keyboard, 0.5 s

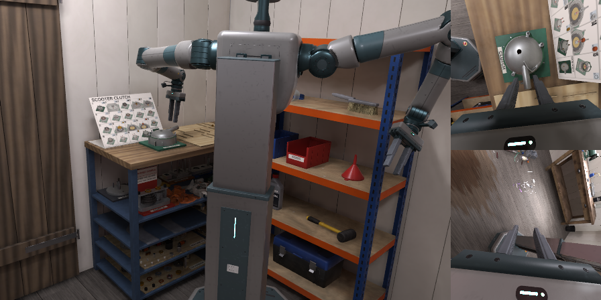R 629 426 1323, -49 71 -52, -80 -60 -7, 42. L -290 465 2205, -11 99 -9, -68 -1 73, 40. Base. Camera 1470, 1 28 96, 100 -4 0

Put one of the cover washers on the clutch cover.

R> d1 f1 s3 L> d1 r2 s3 B 23 11 -1.6
